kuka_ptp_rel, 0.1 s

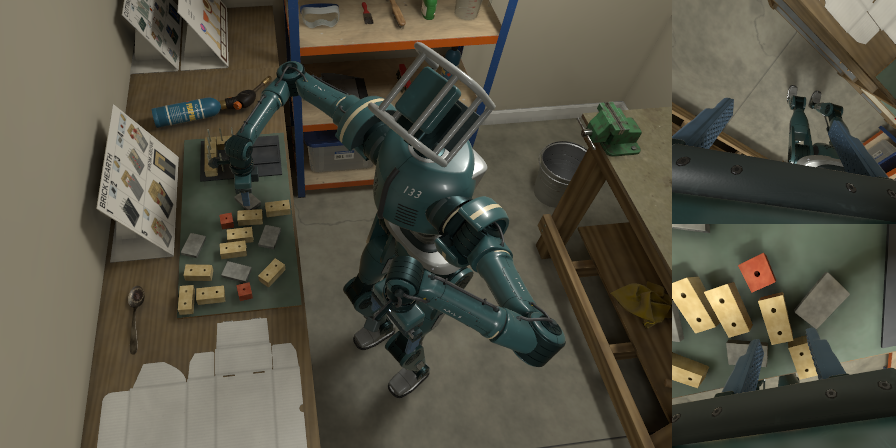R joints 51 82 -59 116 82 -85 61, 366 -393 124, 0 -1 -100, -48 -88 1, 50. L joints 123 66 -91 114 115 -111 52, 354 297 376, 0 0 -100, 0 -100 0, 110. Torso joints 474. Base. Camera 777 664 1478, -35 -48 -80, -83 56 2

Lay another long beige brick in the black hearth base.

R: PTP_REL {A1 0.03, A2 -0.32, A3 0.03, A4 0.05, A5 -0.14, A6 -0.19, A7 0.30}
